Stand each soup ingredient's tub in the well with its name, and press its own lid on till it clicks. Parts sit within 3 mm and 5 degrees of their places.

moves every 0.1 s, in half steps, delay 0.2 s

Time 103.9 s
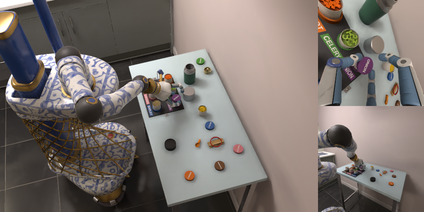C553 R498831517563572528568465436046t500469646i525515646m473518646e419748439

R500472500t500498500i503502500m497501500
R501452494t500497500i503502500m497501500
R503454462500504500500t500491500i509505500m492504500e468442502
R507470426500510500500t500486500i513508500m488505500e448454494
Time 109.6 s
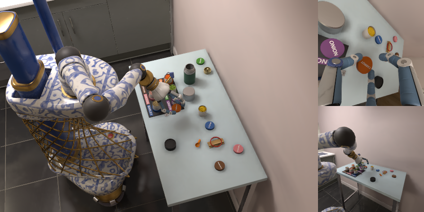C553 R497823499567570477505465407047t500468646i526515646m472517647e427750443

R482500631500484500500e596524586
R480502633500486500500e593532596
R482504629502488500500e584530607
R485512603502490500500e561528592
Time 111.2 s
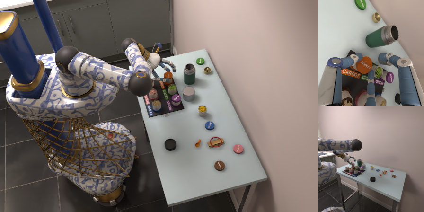C553 R489828550572569491523465409047t500468646i526515646m471517647e462764480

R500508500
R500508500
hold
R500504498
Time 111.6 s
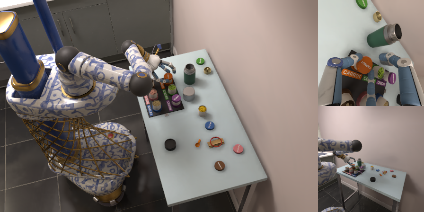C553 R489831550572568491522465409047t500469646i526515646m472517647e462765480

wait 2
Rt500501500m501496500
R500500500m500499500
R502496500t500499500m499500500
R502492498t500499500i501501500m498500500
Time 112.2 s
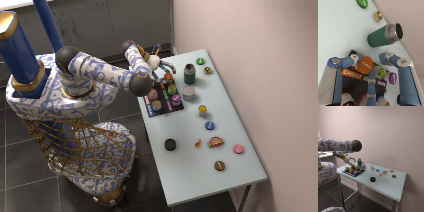C553 R489831550572569491522465409046t500469646i526515646m473518646e462765480

R500472498t500498500i502501500m498500500
R501452506t500497500i503502500m498501500
R511454540500498500500t500494500i507504500m495503500e515482528
R525468576500492500500t500489500i511506500m490505500e525496557
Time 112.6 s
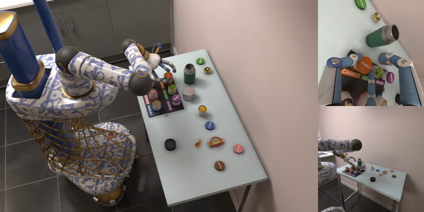C553 R489829550572569491522465409049t500467646i527516646m471519646e462763480

R542484602500486502500t500485500i514508500m486507500e530502572
R557494608500480502500t500488500i512506500m489505500e524500569
R576498600500474500500e516492554
R594500586500470500500t500497500e510494533
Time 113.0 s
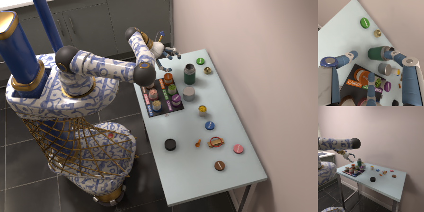C553 R495822567572569496529465411076t500454646i539523646m460524647e466761490

R611498562500468500500e503496512
R620502539502470500500m499500500e500500500
R618522520502472500500i500501500e501510494
R602546508502476500500e498526496
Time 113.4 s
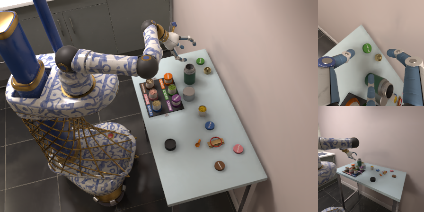C553 R512822582571570507544464418086t500449646i544525646m456526647e468760499

R564564500500482498500e498538498
R527564497500490498500e498540500
R504542497
R500518498
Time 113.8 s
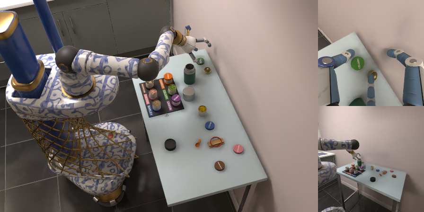C553 R532830586568571518557464426086t500449646i544526646m456526647e468764499

hold
hold
R500512500t500503500i497498500m502498500
R498524500t500509500i493495500m507496500
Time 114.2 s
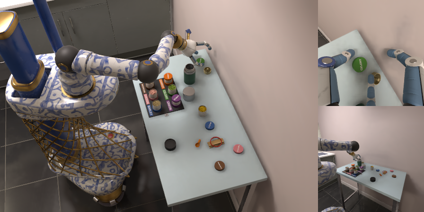C553 R533835586568570520558464427086t500449646i544526646m456526647e468767499

R498528500t500512500i489494500m510494500
R500522500t500512500i490494500m510494500
R500518500t500512500i490494500m510494500
R500512500t500512500i490494500m511494500
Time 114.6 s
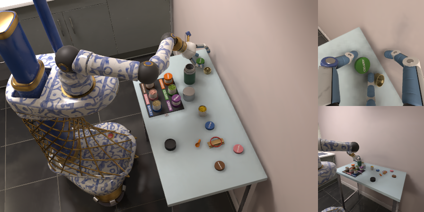C553 R533840586568570520558464427068t500459646i536521646m463521647e468769500

R500508500t500512500i490494500m510494500
Rt500500499i499500500m501499500
R500504498500500500500t500499499i500500499m501496498
hold
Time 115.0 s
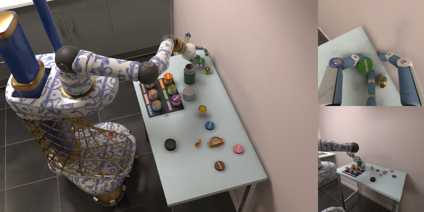C553 R533842586568570520558464427046t500470647i526515646m472518647e468771500

hold
R500502500
R500496500
R500486500
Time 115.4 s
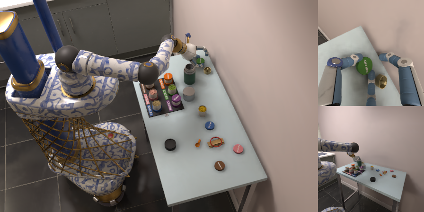C553 R533842586569570520558465426047t500469645i526515646m472518646e468771500

R500462500e501484494
R498436500500504500500t500502500m502498500
R488404497500514500500
R473386491500522500500
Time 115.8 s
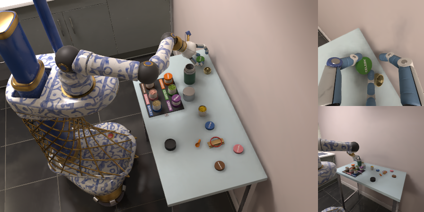C553 R533837586568570520558464426048t500468646i526515645m471517646e468769499

R438410476500530500500e499452494
R408448459500534500500e496472485
R394476441500538500500e496488485
R392492426498540502500e496494483
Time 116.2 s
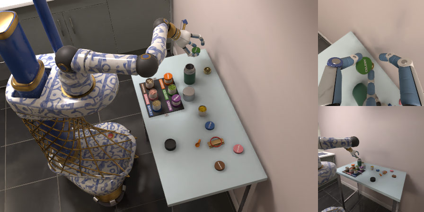C553 R524818582571570509545465418048t500468646i526515645m471517646e468758499

R404500412498540502500e493500473
R416502397500540500500e488482466
R435502385500540500500e482446466
R452502377498538502500e474420463
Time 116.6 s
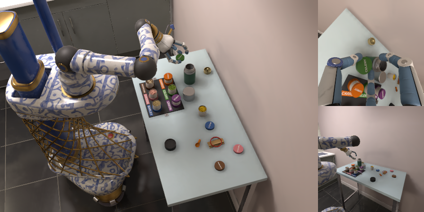C553 R503816565571570490522465409048t500468646i526515645m471517646e467756493

R469514375498536502500e470436452
R480526381498530502500e469474444
R490546418500522502500e484512462
R495558459500512502500e500532486
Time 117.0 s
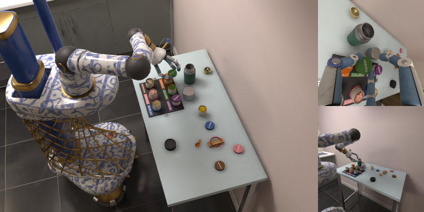C553 R494817540566570473498465406048t500468646i526515645m471517646e462744484

R499542490498506502500
hold
Rt500503499i499500500m503497499
hold
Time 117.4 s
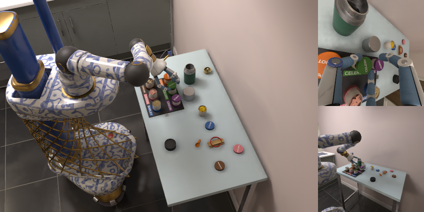C553 R494826532563570467491464407048t500468646i526515645m471517646e460747479

R500502500
R500508502
R502514502
R502516502
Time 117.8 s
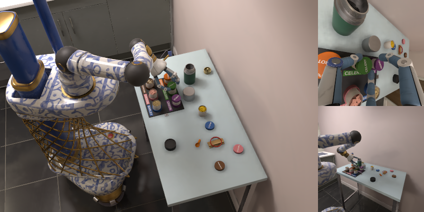C553 R494827532563570467491464407047t500469646i526515645m471517646e460748479

R500514500
R500510500
R500510500
R500510500
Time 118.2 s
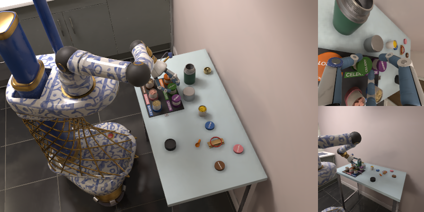C553 R494830532563570467491464407047t500469646i525515645m471517646e461749480

R500508500
hold
R500504498
hold
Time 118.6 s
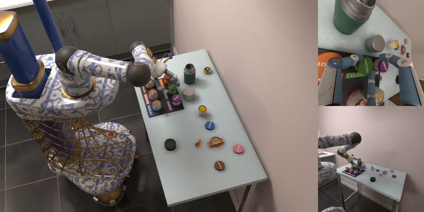C553 R494831532563570467491464407046t500469646i525515645m473518646e462750481

Rm500495500
Rt500501500m500496500
R500502500m500499500
R500500500t500499500m499500500
R500498498t500498500i501501500m499501500
R500492498t500497500i502501500m498500500
R500472500t500497500i503502500m497501500e495486491
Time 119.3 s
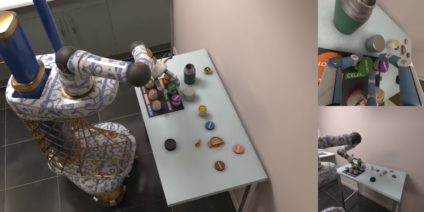C553 R494831532563570467491464407046t500469646i525515645m473519646e462750481

R505452495t500494500i507504500m494502500e488472482
R526454467t500489501i512506501m490505501e473462460
R552468438500498500500t500484501i515508501m486506501e457462440
R573484414500496498500i512507501e448472431
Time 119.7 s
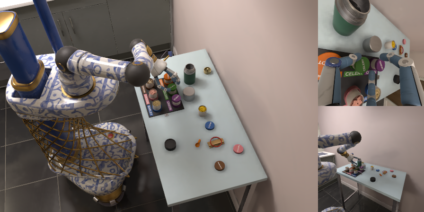C553 R494827532563570467491464407052t500466646i528516645m470520646e460747479

R580492403e446476433
R583498399500496498500t500497500e447486439
R585500398498494498500i502501500e452492448
R585500398498492496500e457496456
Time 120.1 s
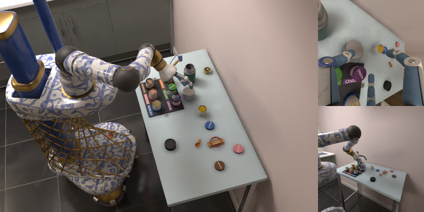C553 R508822516564570468492464407084t500450647i543525647m456526647e451741466

R585500398e464500463
R585500398500494496500e471506470
R585500400498492496500e479510477
R583500399e490514487
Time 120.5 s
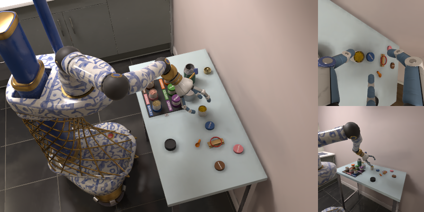C553 R526822495566569470495464407087t500449647i544526647m456526647e442740457

R583502399500494498500e499516494
R585504400500494498500e506522499
R585512400498494496500e517532506
R580532405498494496500e525548511
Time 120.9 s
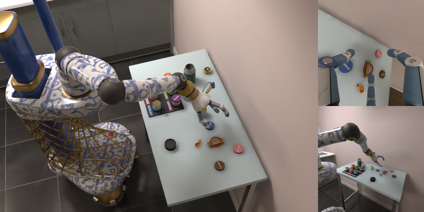C553 R544822474568568472498463407087t500448647i545526647m456526647e440742454

R573550414e532564518
R554558436
R535556460498498498500
R516536482
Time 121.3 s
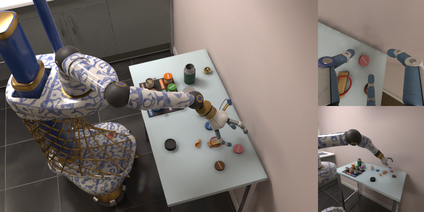C553 R561827455570567474501463407087t500448647i545526647m456526647e445751456

hold
hold
hold
hold
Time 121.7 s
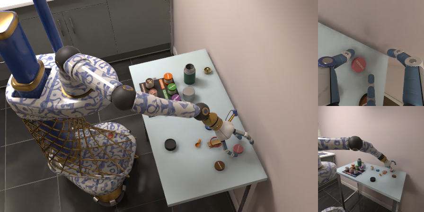C553 R566835449571566474502462407087t500448647i545526647m456526647e448758459

R500514502502500500500t500503500i498499500m502498500
R498526502t500508500i493496500m507496500
R498530502t500512500i490494500m510494500
R498524500t500512500i490494500m510494500
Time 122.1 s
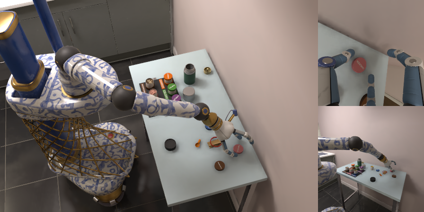C553 R565835449571566474502462407087t500449647i545526647m456526647e448759459

R500518500t500512500i490494500m511494500
R500512500t500513500i489494500m511493500
R500508500t500512500i489494500m511493500
R500506500t500501500i493496500m501498500
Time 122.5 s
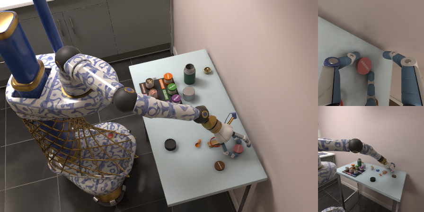C553 R565841449571566475502463407063t500461647i535520647m466520647e449762460

Rt500501499i499499499m503495498
hold
hold
hold
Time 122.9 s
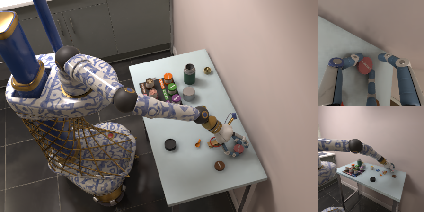C553 R565842450571566475502463407045t500470647i524514647m472519648e449763460

R498498500
R498488502
R489470509
R478450517500502500500
R458434533500506500500e467442472
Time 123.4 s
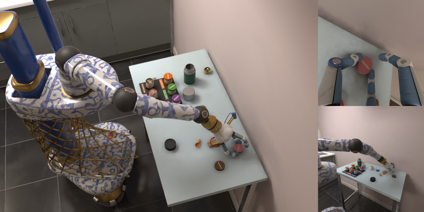C553 R565840450571566475502463407047t500468647i526515646m472517647e449762460

R439428551500510500500e459438469
R421438567500512500500e461444473
R410460574500514500500e468452482
R406480579500516502500e477466489
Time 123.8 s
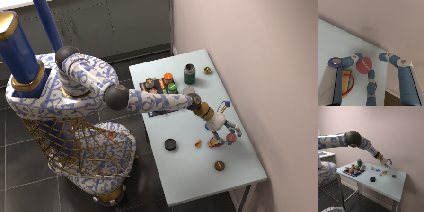C553 R555827458570566471497463407047t500468647i526515646m472517647e443751454

R405492581500518502500
R403500583500520502500
R403502583500520500500e513492512
R403502583500520500500e520500517
